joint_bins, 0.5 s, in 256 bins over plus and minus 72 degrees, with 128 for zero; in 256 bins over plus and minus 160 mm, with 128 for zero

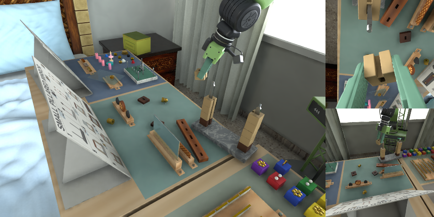R joints -3 23 118 -25 25 55, 768 -5 230, 28 -16 -95, 51 86 0, 34. Torso joints 573. Base. Camera 957 686 585, -6 -80 -59, -100 4 4

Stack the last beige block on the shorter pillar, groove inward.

119 126 134 87 135 197 0 128 128 128 128
